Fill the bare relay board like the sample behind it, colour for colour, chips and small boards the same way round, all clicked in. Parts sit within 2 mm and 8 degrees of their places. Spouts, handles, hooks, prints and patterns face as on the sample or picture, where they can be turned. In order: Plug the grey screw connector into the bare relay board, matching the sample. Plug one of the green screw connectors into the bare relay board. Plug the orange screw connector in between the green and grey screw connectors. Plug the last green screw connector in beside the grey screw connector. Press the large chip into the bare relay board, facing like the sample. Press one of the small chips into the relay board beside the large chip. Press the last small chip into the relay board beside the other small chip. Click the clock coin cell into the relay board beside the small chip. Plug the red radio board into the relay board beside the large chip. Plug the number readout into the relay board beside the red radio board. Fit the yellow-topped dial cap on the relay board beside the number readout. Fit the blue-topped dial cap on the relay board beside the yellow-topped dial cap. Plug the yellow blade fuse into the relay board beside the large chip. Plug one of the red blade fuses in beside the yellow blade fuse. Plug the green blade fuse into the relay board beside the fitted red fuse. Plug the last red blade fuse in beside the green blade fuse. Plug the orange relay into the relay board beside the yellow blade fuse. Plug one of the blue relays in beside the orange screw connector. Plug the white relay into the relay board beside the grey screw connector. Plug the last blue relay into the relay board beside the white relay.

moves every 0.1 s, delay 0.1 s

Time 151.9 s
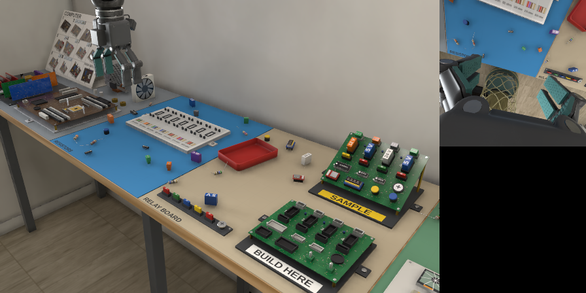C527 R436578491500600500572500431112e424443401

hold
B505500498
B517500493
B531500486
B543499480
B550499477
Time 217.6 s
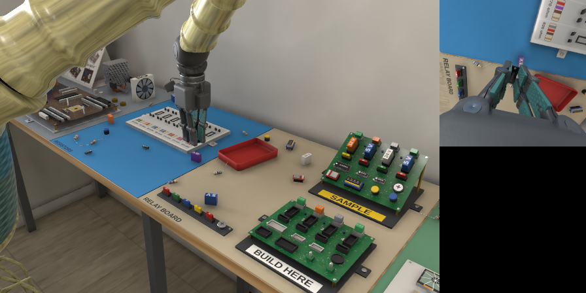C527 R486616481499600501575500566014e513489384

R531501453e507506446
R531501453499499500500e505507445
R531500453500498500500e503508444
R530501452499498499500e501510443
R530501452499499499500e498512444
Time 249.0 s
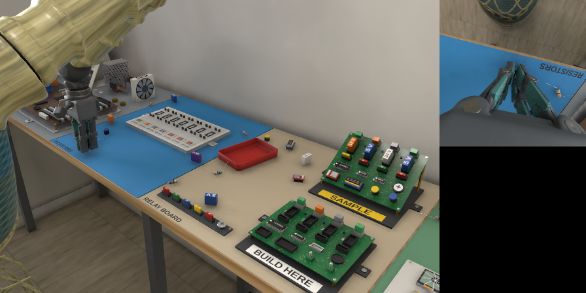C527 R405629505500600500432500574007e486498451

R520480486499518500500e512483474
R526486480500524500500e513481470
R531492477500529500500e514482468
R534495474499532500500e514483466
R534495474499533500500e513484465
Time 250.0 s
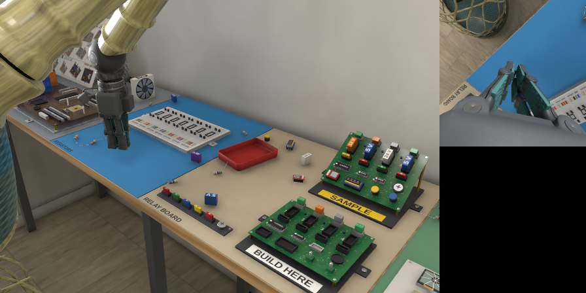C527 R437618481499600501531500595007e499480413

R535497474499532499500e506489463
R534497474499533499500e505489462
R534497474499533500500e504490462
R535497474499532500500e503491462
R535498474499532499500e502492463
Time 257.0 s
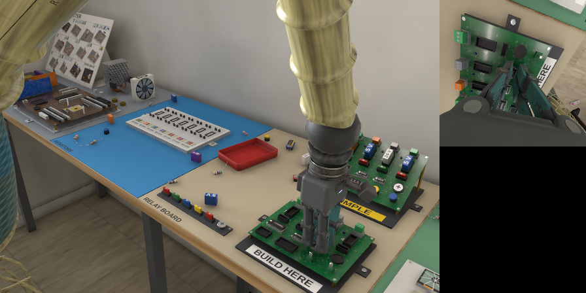C527 R546626397500600500431500427012e499473341

hold
R500500501500500500488
hold
hold
hold
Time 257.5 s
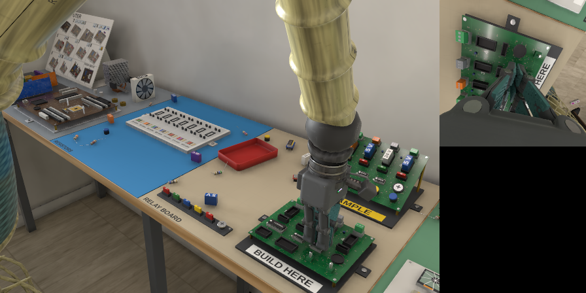C527 R546626397500600500431500427000e499473341

R500500500
R500503500
R499508500
R499511500
R499512500e507507505
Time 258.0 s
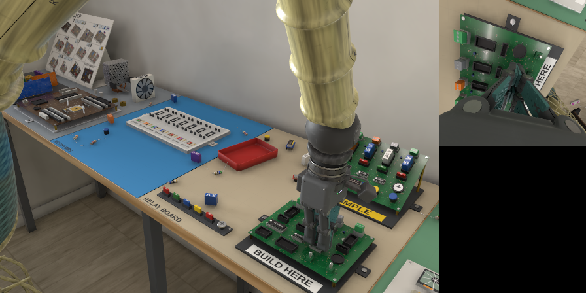C527 R546628397500600500431500427000e500474342

R500514500e507508504
R500515500e507508504
R500509500e503504501
R500501500e499500498
R500499500e498499498
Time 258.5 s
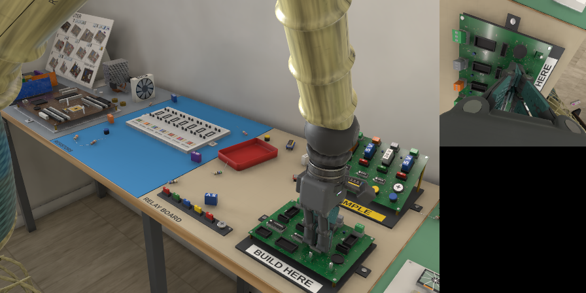C527 R546628397500600500431500427000e500474341

R499499500e500499500
Re500499501
hold
hold
R500498500
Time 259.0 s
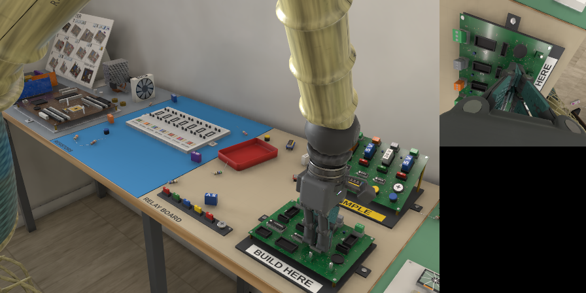C527 R546628397500600500431500427000e500474341

R500497500
R498492501
R496488502500500500533
R489483505e490489498
R481481508e487484500
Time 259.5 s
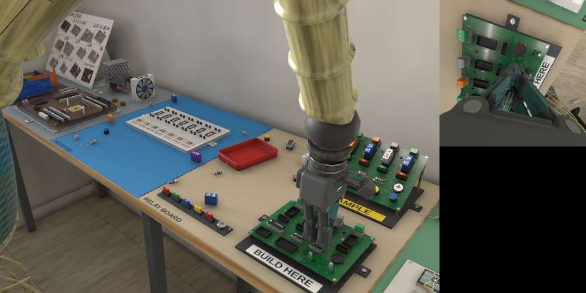C527 R545624397500600500431500427004e497470340

R471483512e485481508
R462487516e484479515
R454492520e484479523
R450497521e485480530
R451504521e488484536
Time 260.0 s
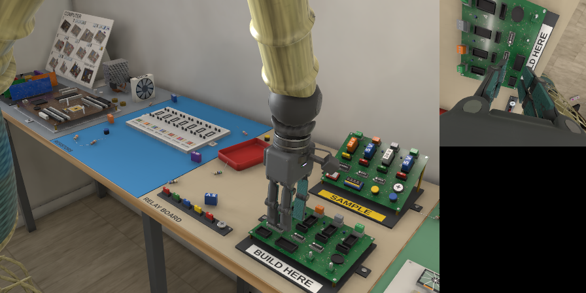C527 R523617407501600500431501427033e488458351

R454509520e491488541
R461513516e495493541
R470515513e499497539
R480514508
R489512504
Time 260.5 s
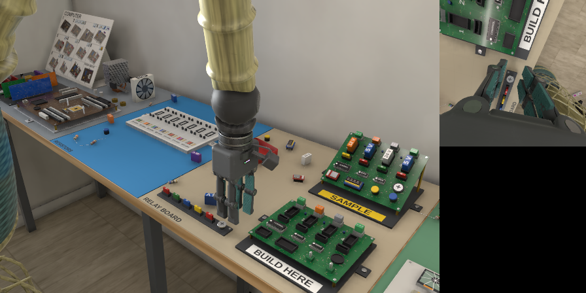C527 R505623414501600500431500427033e485454374

R495508502
R499504501
hold
hold
hold
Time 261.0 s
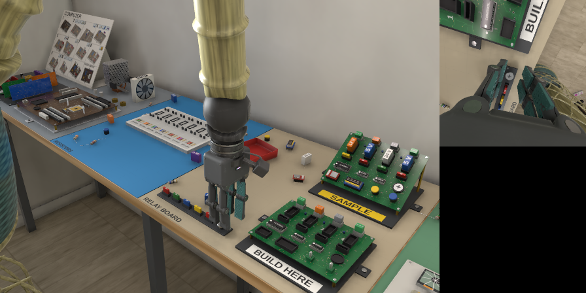C527 R503626415500600500431500428033e486455377

hold
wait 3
R499501500
R499503501
R500508502
R500512502500501500500
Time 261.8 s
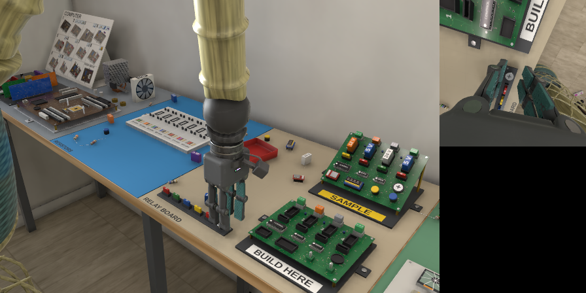C527 R503627416500600500431500427033e487456380

R500513502
R500511501
R500507500
R500503500
hold
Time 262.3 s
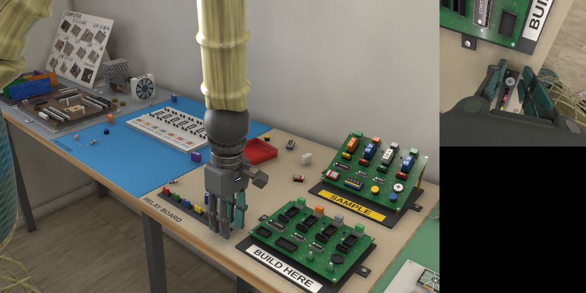C527 R503633416500600500430500428033e489459387

hold
R500500500500500500483
hold
hold
hold
hold
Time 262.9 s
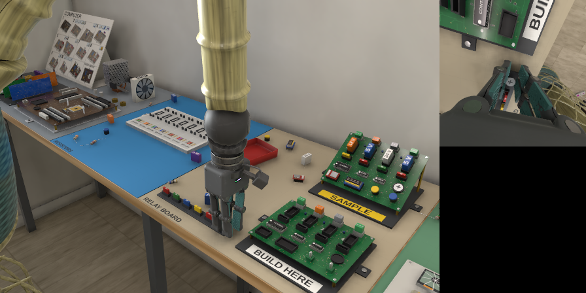C527 R503633416500600500430500428019e489459387

hold
R499498501
R499496500
R500492500e499496485
R503486499
R508480495
R514476492
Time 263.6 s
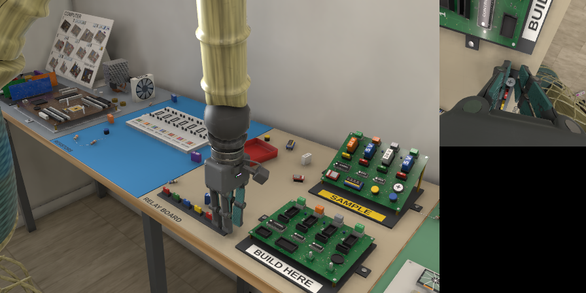C527 R504628415500600500431500428019e487456376

R523476487
R532479483e501503446
R540486478e505510449
R545491475e508514455
R548496474e509517462
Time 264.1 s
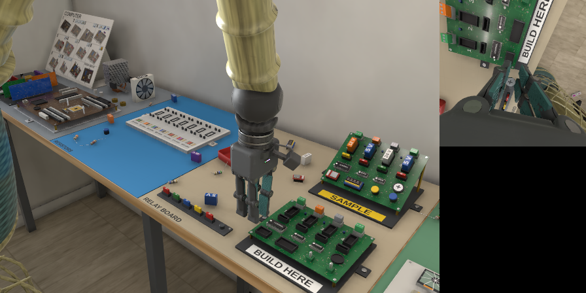C527 R521617406499600501431500428019e489460347

R549499474e510519468
R548502475e512520473
R547504475e513520478
R542508478e513520484
R535511482e512519490
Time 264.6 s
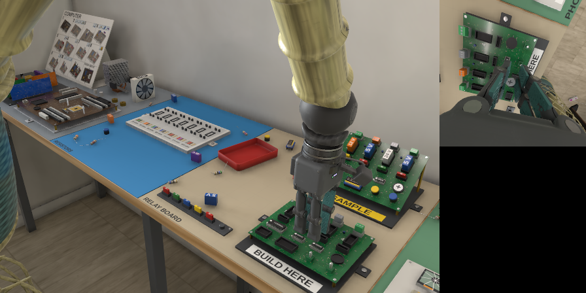C527 R547618392499600501431500428019e495472331

R525513487e511515496
R515514492e510512500
R508512496e507508502
R503509499e505505503
R500504500e502502503
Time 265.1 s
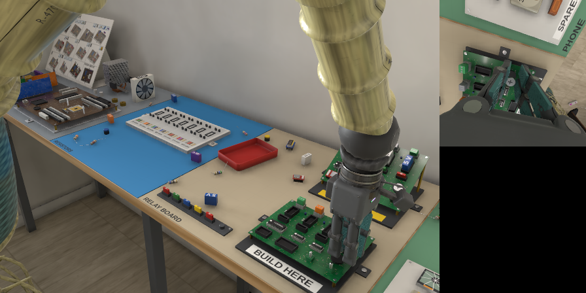C527 R557626386500600500431500428019e500478330

R499501500e501500501
hold
hold
hold
hold
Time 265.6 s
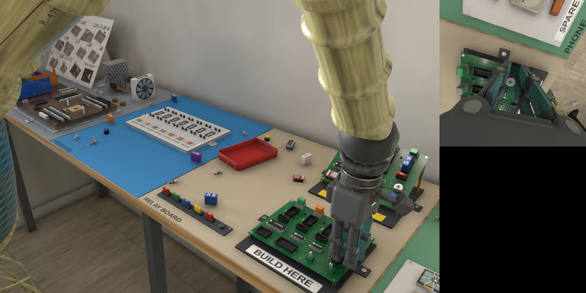C527 R557626386500600500431500428019e500478330

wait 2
R499500500
R499501500
R499503500
R499504500
R500504501
R500503501
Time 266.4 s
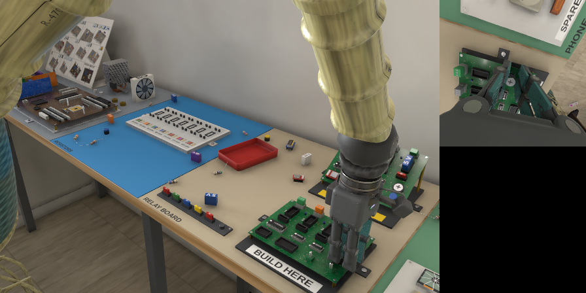C527 R557628386500600500431500428019e501479331

R500502501
hold
R500500501
R499500501500499500510
R499500500500499500504
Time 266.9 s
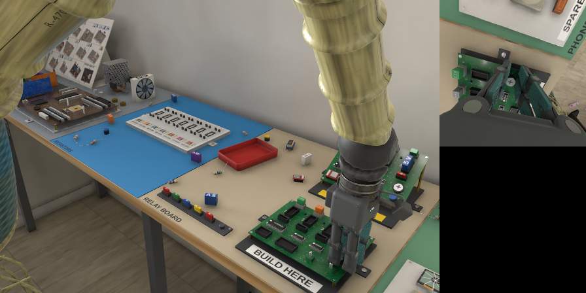C527 R557629386500600500431500428020e502479332

R499499499
R500497500
R499496500
R499496501
R500497501e499500499
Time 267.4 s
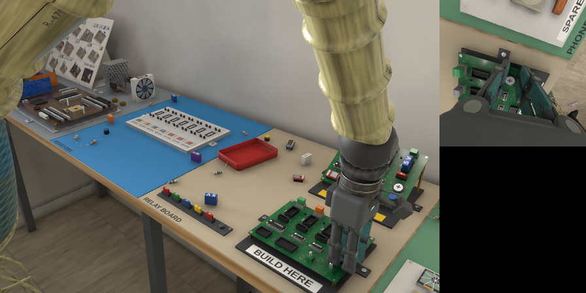C527 R557628386500600500431500427023e501479331

Re500501499
hold
hold
R499500501500500499486
hold
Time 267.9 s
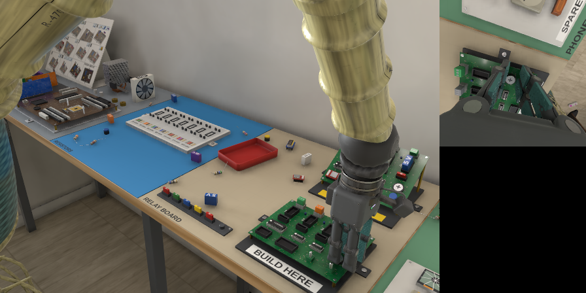C527 R557627386500600500431500427023e501479331

hold
hold
R500501500
R500504500
R499506500
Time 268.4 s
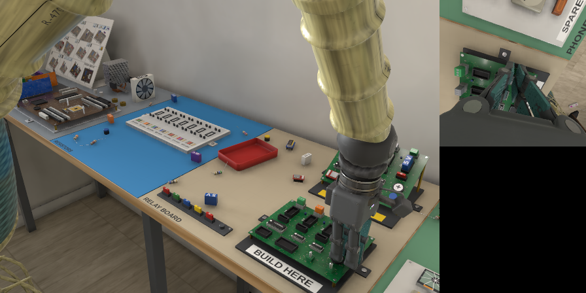C527 R557628386501600500431501427008e501479332

R499506501e504505501
R499507500e504506501
R499508500e504505502
R499506500
R499502500
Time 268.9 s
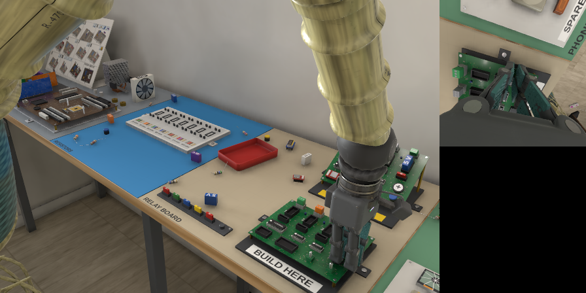C527 R557629386500600501431501427008e502480331

R499499500
R499499500499500500500
hold
hold
R500498501
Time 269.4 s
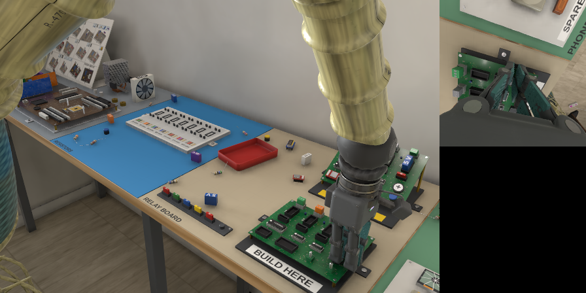C527 R557629386500600500431500427008e502479332

R500496501
R500492502
R499487504500500500525
R499482511500498500500e494494498
R499480519500496500500
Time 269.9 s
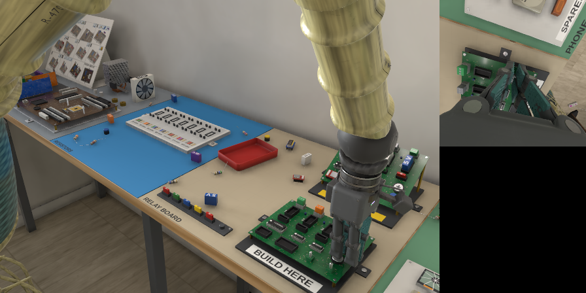C527 R557624388500600500431500427020e499477331

R498481530500494500500
R498484540500493500500e504496519
R498489549500491500500e508500526
R497493553500490500500e511503531
R497496555500490500500
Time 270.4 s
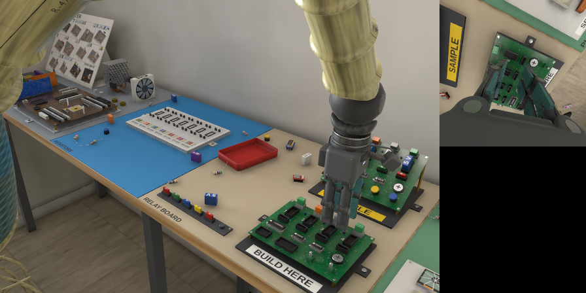C527 R556616408500600500442500418033e502475343

R498497557501489500500
R497498557501489500500e511508536
R497499556500490500500e511509536
R497500556501490500500
R497501556501489500500
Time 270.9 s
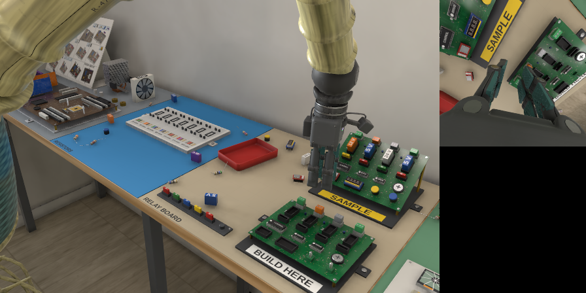C527 R555615439500600499459499409033e508479365

R498502551501490500500e507512536
R498505545501492500500e507513531
R499509534501493500500e507513525
R499513524501495500500e506513520
R499516514e505512514
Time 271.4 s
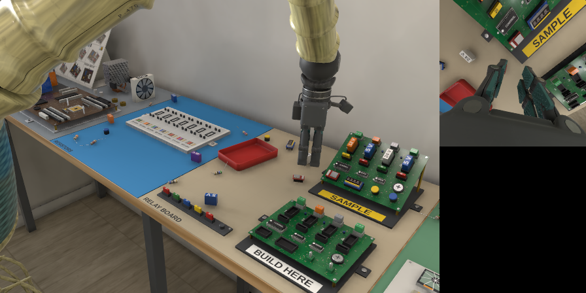C527 R555618463500600500475500403033e512486382

R500516507500499499500e505510509
R500513502e504507505
R499510500e502504503
R499506500e501502501
Re501501500
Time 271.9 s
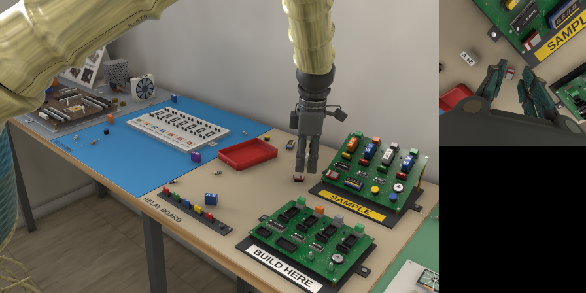C527 R555626466500600500476500403033e513489385

hold
R500500499
hold
hold
hold
R498500501
